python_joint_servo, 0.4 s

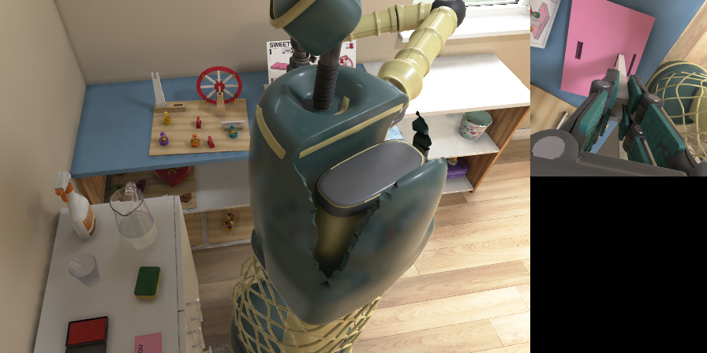R joints 116 71 50 128 87 74 -26, 553 -359 228, -1 -1 -100, -98 18 0, 11. Torso joints 751. Base. Camera -452 505 1230, 53 -38 -76, -56 -83 3
arm.servo_j([2.016, 1.244, 0.880, 2.226, 1.518, 1.288, -0.448])
arm.gripper.move(0.011)
torso.move(0.751)
base.move(0.000, 0.000, 0.000)

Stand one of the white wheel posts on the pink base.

arm.servo_j([2.008, 1.243, 0.875, 2.233, 1.494, 1.272, -0.435])
arm.gripper.move(0.000)
